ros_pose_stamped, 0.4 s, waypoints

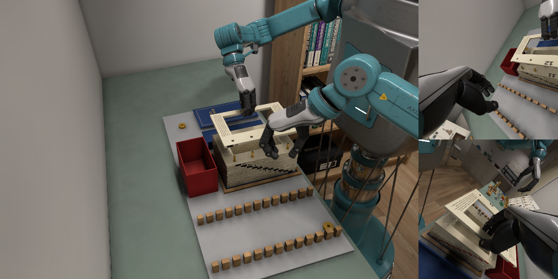R 451 -75 176, 1 8 -100, 2 100 8, 13, tips 15 32 124, 24 61 125, 6 61 125. L 482 230 271, -1 0 -100, -90 43 0, 20, tips 15 -29 124, 24 -64 126, 7 -64 125. Base. Camera 756 698 748, -18 -75 -64, -96 28 -5
right_pose: {position: {x: 0.4506, y: -0.0749, z: 0.1760}, orientation: {x: 0.011, y: 0.999, z: 0.038, w: 0.005}}
right_gripper: {position: 0.0133}
right_thumb: {thumb_x: 0.0150, thumb_y: 0.0323, thumb_z: 0.1239}
right_index: {index_x: 0.0242, index_y: 0.0605, index_z: 0.1253}
right_middle: {middle_x: 0.0060, middle_y: 0.0606, middle_z: 0.1252}
left_pose: {position: {x: 0.4821, y: 0.2298, z: 0.2714}, orientation: {x: 0.536, y: -0.844, z: -0.001, w: 0.003}}
left_gripper: {position: 0.0204}
left_thumb: {thumb_x: 0.0149, thumb_y: -0.0289, thumb_z: 0.1244}
left_index: {index_x: 0.0240, index_y: -0.0644, index_z: 0.1256}
left_middle: {middle_x: 0.0068, middle_y: -0.0641, middle_z: 0.1251}
base: {forward: 0.0000, left: 0.0000, turn_left: 0.000}

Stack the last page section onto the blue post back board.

right_pose: {position: {x: 0.4487, y: -0.0734, z: 0.1450}, orientation: {x: 0.003, y: 0.999, z: 0.042, w: 0.005}}
right_gripper: {position: 0.0001}
right_thumb: {thumb_x: 0.0172, thumb_y: 0.0535, thumb_z: 0.1166}
right_index: {index_x: 0.0216, index_y: 0.0497, index_z: 0.1214}
right_middle: {middle_x: 0.0058, middle_y: 0.0490, middle_z: 0.1196}
left_pose: {position: {x: 0.4822, y: 0.2297, z: 0.2712}, orientation: {x: 0.536, y: -0.844, z: -0.001, w: 0.003}}
left_gripper: {position: 0.0205}
left_thumb: {thumb_x: 0.0150, thumb_y: -0.0287, thumb_z: 0.1241}
left_index: {index_x: 0.0239, index_y: -0.0650, index_z: 0.1256}
left_middle: {middle_x: 0.0068, middle_y: -0.0647, middle_z: 0.1250}
